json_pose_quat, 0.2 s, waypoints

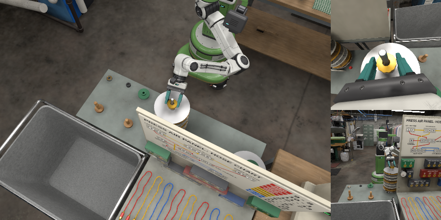R 905 55 341, 78 10 -61, 13 -99 0, 55. Base. Camera 1382 263 1548, -33 -17 -93, -44 90 -1
{"arm": {"position": [0.905, 0.055, 0.341], "rotation": [0.026, -0.896, -0.057, -0.439], "gripper": 0.055}, "base": [0.000, 0.000, 0.000]}

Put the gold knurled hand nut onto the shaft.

{"arm": {"position": [0.904, 0.054, 0.334], "gripper": 0.045}}
